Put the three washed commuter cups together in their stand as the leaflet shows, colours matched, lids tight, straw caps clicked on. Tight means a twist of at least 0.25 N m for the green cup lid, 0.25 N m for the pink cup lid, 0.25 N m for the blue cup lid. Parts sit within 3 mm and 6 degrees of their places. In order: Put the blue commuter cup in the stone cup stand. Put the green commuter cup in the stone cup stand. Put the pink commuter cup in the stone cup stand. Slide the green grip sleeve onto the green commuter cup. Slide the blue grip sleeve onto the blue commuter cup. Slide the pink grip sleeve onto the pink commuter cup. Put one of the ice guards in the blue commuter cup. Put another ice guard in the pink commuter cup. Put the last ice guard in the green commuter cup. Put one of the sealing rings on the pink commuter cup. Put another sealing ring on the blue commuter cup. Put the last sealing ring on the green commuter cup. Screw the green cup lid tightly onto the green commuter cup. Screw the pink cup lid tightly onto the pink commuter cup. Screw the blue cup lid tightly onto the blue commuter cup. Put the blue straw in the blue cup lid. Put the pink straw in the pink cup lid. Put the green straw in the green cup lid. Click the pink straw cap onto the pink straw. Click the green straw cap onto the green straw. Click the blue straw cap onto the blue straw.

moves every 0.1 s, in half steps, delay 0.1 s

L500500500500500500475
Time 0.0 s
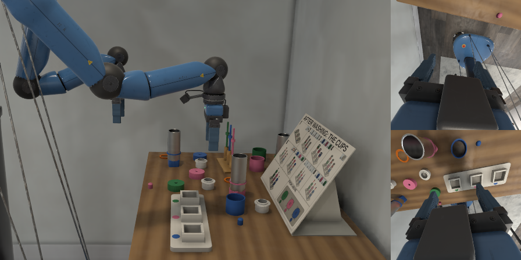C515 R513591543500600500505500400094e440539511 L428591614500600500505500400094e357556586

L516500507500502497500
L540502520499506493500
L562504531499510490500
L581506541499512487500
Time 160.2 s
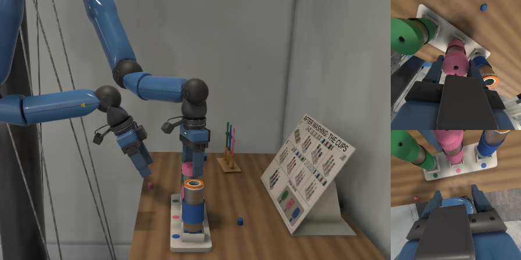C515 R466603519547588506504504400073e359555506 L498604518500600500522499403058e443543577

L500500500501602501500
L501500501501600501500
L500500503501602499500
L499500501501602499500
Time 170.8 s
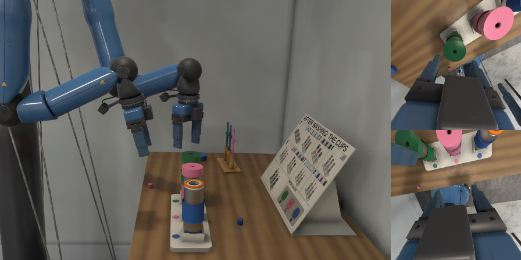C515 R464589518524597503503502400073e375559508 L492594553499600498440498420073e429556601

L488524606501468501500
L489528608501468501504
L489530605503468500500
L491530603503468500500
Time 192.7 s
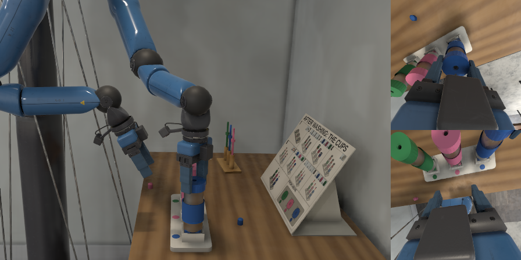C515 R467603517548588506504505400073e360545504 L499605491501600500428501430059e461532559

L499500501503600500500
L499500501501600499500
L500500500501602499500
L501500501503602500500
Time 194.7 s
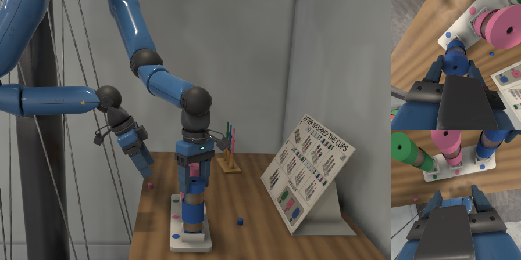C515 R467603517548588506504505400073e360545504 L499605491501600500575499566059e461532559

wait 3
L499496501501500501514
L499496501501500501511
hold
hold
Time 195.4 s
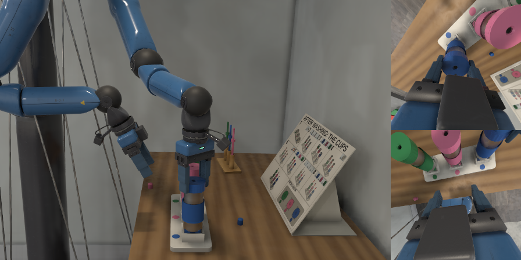C515 R467603517548588506504505400073e360545504 L499605491500600501575499566059e461532559

hold
L500500500
L500500500500476500500
L500500500499432499500
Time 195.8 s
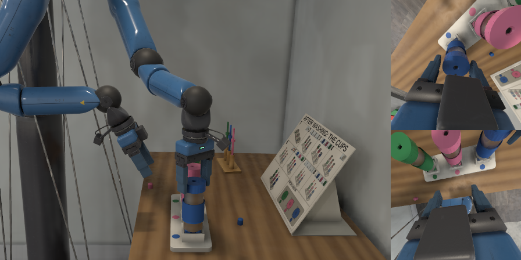C515 R467603517548588506504505400073e360545504 L499605491500600501570499572070e461532559

L500500500500404497500
L500500500500398500500
L500498500500396500500
L501500501499396499500
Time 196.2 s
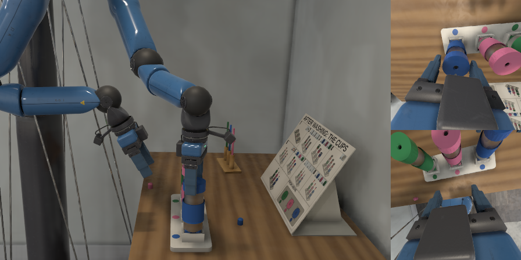C515 R467603517548588506504505400073e360545504 L499605491500600501501499600070e461532559

L500500500499396499500
L499500501500396500500
L500498500500396500500
L500500500499396499500
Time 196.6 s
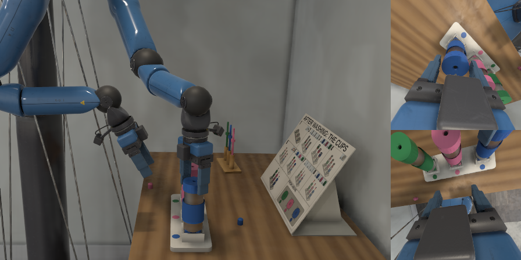C515 R467603517548588506504505400073e360545504 L499605491501600501436500577070e461532559

L500500500499396499500
L499500501500396500500
L500498500500396500500
L500500500499396499500
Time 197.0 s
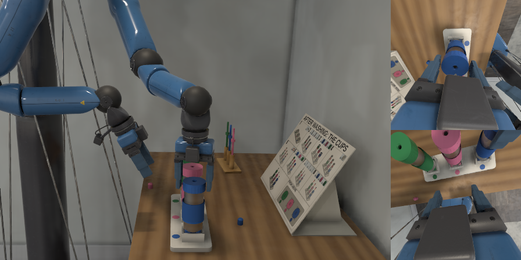C515 R467603517548588506504505400073e360545504 L499605491501600501400501497070e461532559

L500500500499396499500
L500500500500396500500
L500498500500396500500
L500498500499396499500
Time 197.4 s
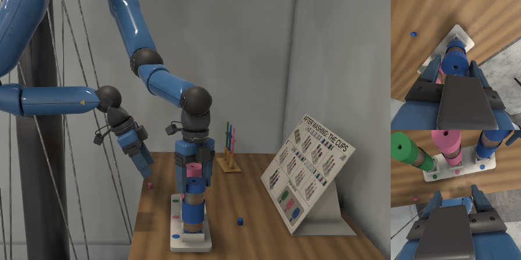C515 R467603517548588506504505400073e360545504 L499605491501600501433501426070e461532559

L500500500499396499500
L499500501499396499500
L500498500499420499500
L500500500500462500500
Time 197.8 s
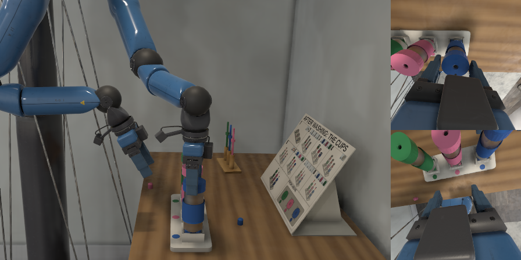C515 R467603517548588506504505400073e360545504 L499605491501600501494501400070e461532559

hold
hold
L500498500500500500478
hold
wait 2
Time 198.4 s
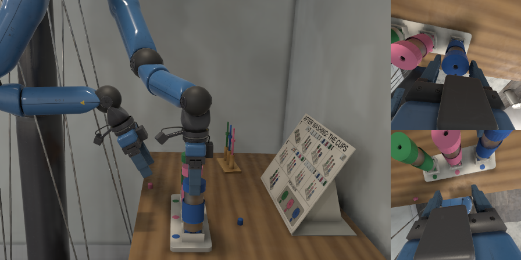C515 R467603517548588506504505400073e360545504 L499605491501600501504501400070e461532559

hold
hold
L500500500500524500500
L500500500500566500500
